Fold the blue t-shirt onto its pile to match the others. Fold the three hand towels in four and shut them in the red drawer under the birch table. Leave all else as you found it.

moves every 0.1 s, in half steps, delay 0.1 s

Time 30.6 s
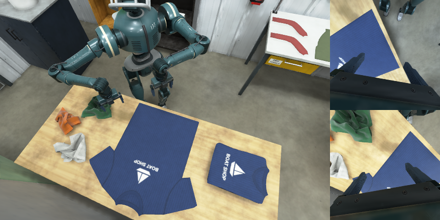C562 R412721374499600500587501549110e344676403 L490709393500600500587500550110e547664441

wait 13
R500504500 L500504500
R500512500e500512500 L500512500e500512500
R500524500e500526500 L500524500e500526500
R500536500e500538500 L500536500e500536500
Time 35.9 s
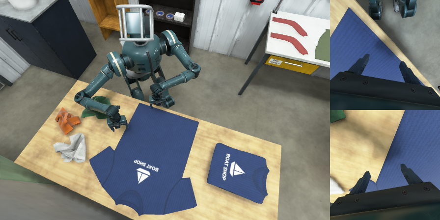C562 R415763350498599487598504519085e354731395 L480764396501600500598499519085e542715438

R507484426488528499500e535504472 L468520509500528502500
R507484426488528499494 L468520509500530502494
R507484428486528501500 L470522509500528500500
R507482428486528501494 L468522509500528500494
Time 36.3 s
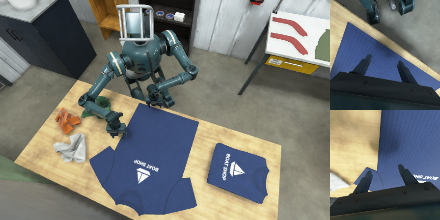C562 R416759335496598480600504498073e361732389 L473768398500600500600500498073e538717436

R507482426486528499500 L468522507500528500500
R505482428486526499495 L470522507500528500495
R505484434488526499500 L472520509500526500500
R506486444490522498500 L476516507500524500500
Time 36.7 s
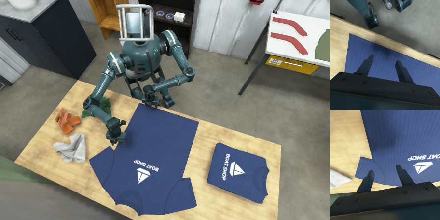C562 R417756319491596472597502477062e371733383 L467773399500600500597500477062e533720434

R504490458492516500500 L480512505500518500500
R501492470492512500500 L486510503500512502500
R501496484 L492506502
R502498494498502500497 L498502502500502500497
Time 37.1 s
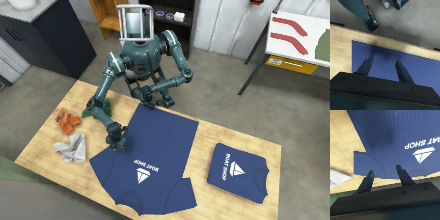C562 R418754311488594468594500466062e377731380 L463775400500600500594500466062e530721433

R500500500500500500497 L500500500500500500497
hold
hold
hold
L500504502
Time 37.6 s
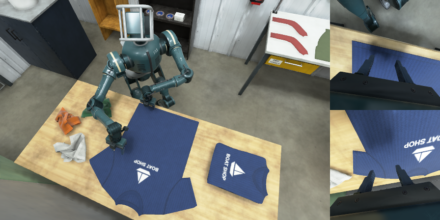C562 R418754311488594468594500466059e378731379 L463775400500600500594500466059e530722433

L500510502
L500514502
L500514502
L500512502498500498500
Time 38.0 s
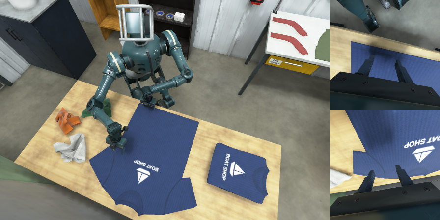C562 R418754311488594468594500466059e378731380 L463777401500600500594500466059e530723434

L500512502
L500512502
L500512500
hold
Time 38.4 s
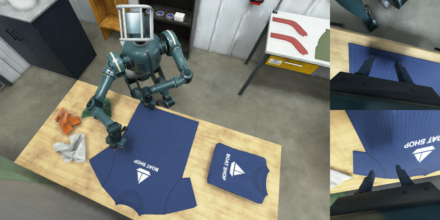C562 R418754311488594468594500466059e378731380 L463780401500600499594499466059e530724434

hold
hold
L500502502
L500504500
L500506500
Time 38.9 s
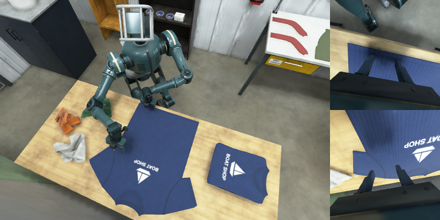C562 R418754311488594468594500466059e378731380 L463781401500600499594499466059e530724434

L500506500
L500508500
L500508500
L500506500
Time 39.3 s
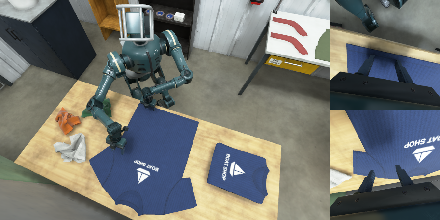C562 R418754311488594468594500466059e378731380 L463782401500600499594499466059e530725434

L500504500
L500506500
L500506500
L500508500
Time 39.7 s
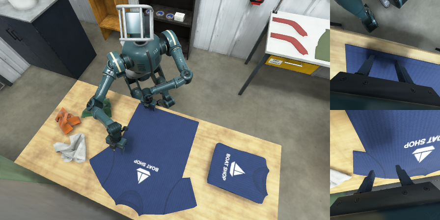C562 R418753311488594468594500466059e378731380 L463783401500600499594499466059e530726434

hold
L500506500
R500502498
hold
L500504500
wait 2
L500504500500500500494
L500506500
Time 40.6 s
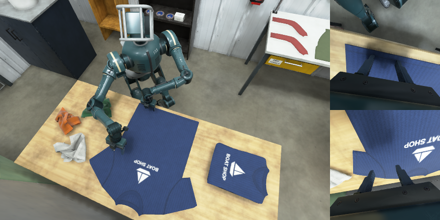C562 R418754311488594468594500466059e378731379 L463783401500600499594499466059e530726434

hold
hold
L502506500500500500493
hold
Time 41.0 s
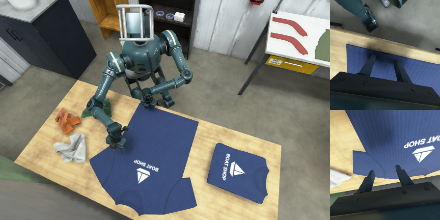C562 R418754311488594468594500466059e378731379 L463783401500600499594499466053e530726434

L500504500
hold
L500506500502500500494
hold
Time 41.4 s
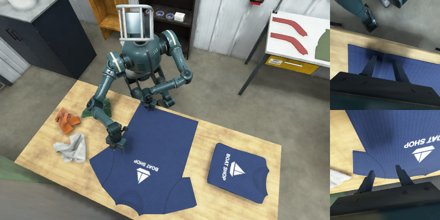C562 R418754311488594468594500466059e378731379 L463783401500600499594499466047e530726434

hold
hold
L500506500500502500493
hold
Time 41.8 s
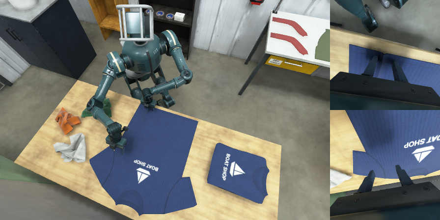C562 R418754311488594468594500466059e378731380 L463783401500600500594500466037e530726434

L500504502500500500500
hold
L500506500500500500494
hold
hold
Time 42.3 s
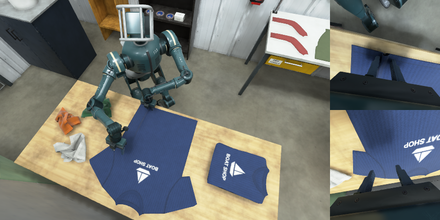C562 R418754311488594468594500466059e378731379 L463783401500600500594500466029e530726434

hold
L502506500500500500494
hold
R500500500
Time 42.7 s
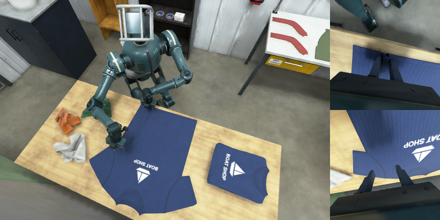C562 R418754311488594468594500466059e378731380 L463783401500600499594500466023e530726434

hold
L500506502500500500493
hold
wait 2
L500506500502500500491
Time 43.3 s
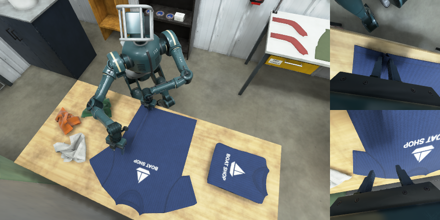C562 R418754311488594468594500466059e378731379 L463783401500600499594499466017e530726434

L500506500502500500491
L502506500500500500495
hold
hold
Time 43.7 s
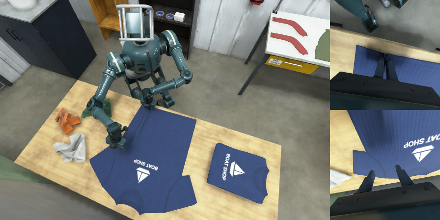C562 R418754311488594468594500466059e378731380 L463783401500600499594500465005e530726434

hold
hold
L502506500502500500490
hold
L502506500500500498500
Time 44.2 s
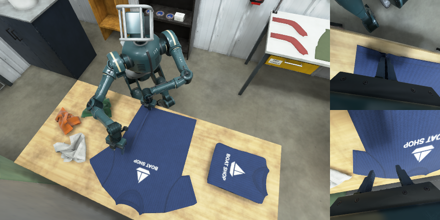C562 R418754311488594468594500466059e378731380 L463783401500600500594500465004e530726434

hold
hold
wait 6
L502496502
L504488504
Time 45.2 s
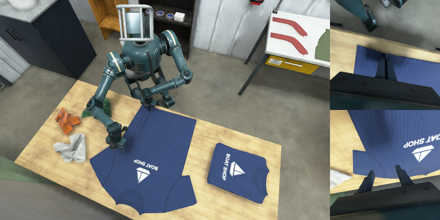C562 R418754311488594468594500466059e378731379 L463783401500600499594500465004e530726434

L504478506
L504470510
L505470514502500502500
L507476518
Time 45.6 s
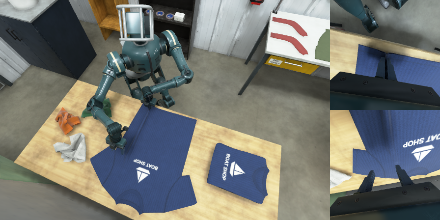C562 R418754311488594468594500466059e378731379 L464779402501600499594499465003e531724434

L509484522
L509488526
L511492532
L512494536
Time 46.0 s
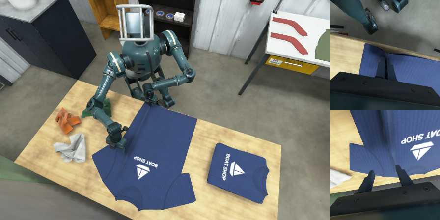C562 R418754311488594468594500466059e378731379 L465775407500600500594500465003e535723435

L514494539
L516494543
L518496547
L518498549
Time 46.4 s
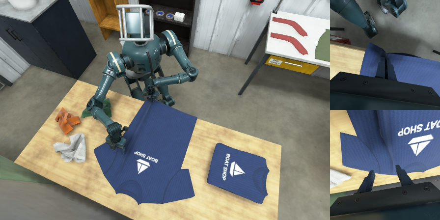C562 R418754311488594468594500466059e378731379 L468774415500600500594500465003e540723438

L518498547
L518500543
L514500535
L509500526
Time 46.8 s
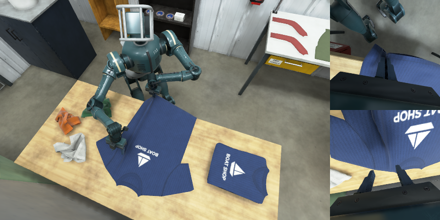C562 R418754311488594468594500466059e378731380 L472773425500600500594500465003e545723441

L505500514
hold
hold
hold
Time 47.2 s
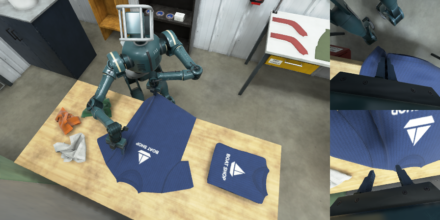C562 R418754311488594468594500466059e378731380 L473773428500600500594500465003e547723442

hold
hold
hold
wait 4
R496504494
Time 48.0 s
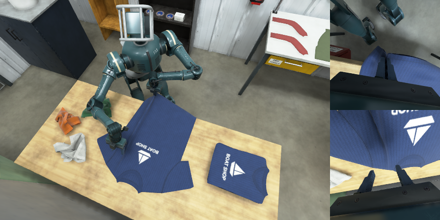C562 R418754311488594468594500466059e378731379 L473773428500600500594500465003e547723442

R489508488502502500500
R483516481
R481520475502502498500
R479526471504504498500
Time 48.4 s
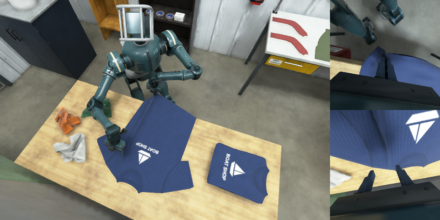C562 R416756308488594469594500465059e378731379 L473773428500600500594500465003e547723442

R477530471504504498500
R477534471504504498500
R479536471504504498500
R485536473504504498500
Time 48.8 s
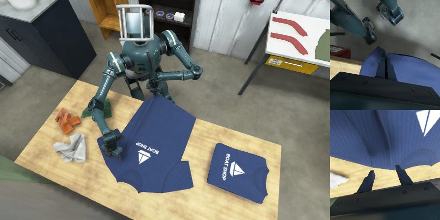C562 R411763302489596473592500462059e380731379 L473773428500600500594500465003e547723442

R487538477504504500500
R487540479504504500500
R489542478
R493538480
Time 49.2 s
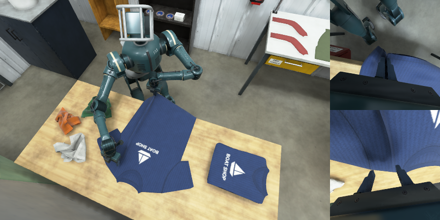C562 R408771297489597477591500459059e384732378 L473773428500600500594500465003e547723442

R495536486
R496528490
R498520494
R500510496
